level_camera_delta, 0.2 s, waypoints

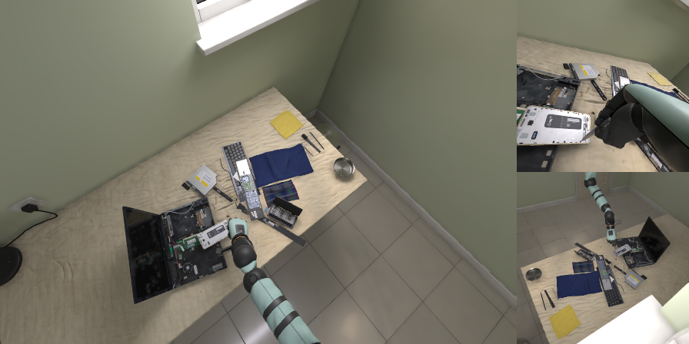R -120 917 101, -27 96 -4, -6 2 100, 0, tips 15 39 124, 21 54 125, 5 51 124, -12 43 55, -28 40 51. Base. Camera 1777, 0 93 38, 100 0 0

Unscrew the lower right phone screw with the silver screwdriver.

R502504496520434509500t501514495i499490496m500495497r500499501l500499501 B500500500
